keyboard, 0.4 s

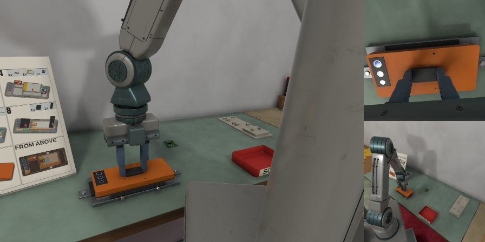R -97 284 453, 1 100 0, 89 -1 46, 39. Base. Camera 325, 2 34 94, 100 -5 0

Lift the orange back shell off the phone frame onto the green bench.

> r12 x10
